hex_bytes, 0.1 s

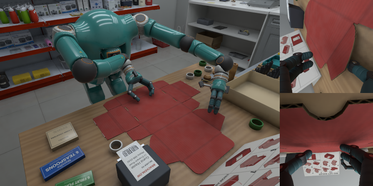R 17 513 701, 50 53 -68, 81 -2 58, 65, tips 0 -42 141, 12 38 142, -12 41 143. L 290 491 541, -34 63 -70, 27 78 56, 60, tips 0 40 137, 12 -38 138, -12 -38 138. Base. Camera 1335, -1 58 82, 100 2 0

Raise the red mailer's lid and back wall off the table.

80080080080080080075580080080080081180580080080087E77D7DC87F8A693686D800800800800800800800800800800800800
